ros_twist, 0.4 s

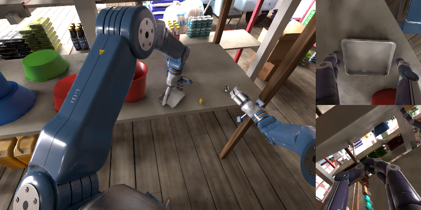R 770 70 800, 59 81 2, -72 51 47, 0, tips 0 -4 143, 12 1 143, -12 3 144. L 627 320 743, 0 4 -100, -100 -2 0, 126, tips 0 75 146, 12 -74 147, -12 -74 147. Camera 139 47 1289, 53 40 -75, 59 -81 -1

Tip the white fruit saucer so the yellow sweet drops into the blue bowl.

right_twist: {linear: {x: 0.000, y: 0.000, z: 0.000}, angular: {x: 0.00, y: 0.00, z: 0.00}}
right_gripper: {position: 0.000}
right_thumb: {thumb_x: 0.000, thumb_y: 0.004, thumb_z: -0.001}
right_index: {index_x: 0.000, index_y: 0.003, index_z: 0.002}
right_middle: {middle_x: 0.000, middle_y: -0.004, middle_z: -0.002}
left_twist: {linear: {x: 0.001, y: -0.001, z: -0.021}, angular: {x: 0.00, y: 0.00, z: 0.00}}
left_gripper: {position: 0.126}
left_thumb: {thumb_x: 0.000, thumb_y: 0.000, thumb_z: 0.000}
left_index: {index_x: 0.000, index_y: 0.000, index_z: 0.000}
left_middle: {middle_x: 0.000, middle_y: 0.000, middle_z: 0.000}
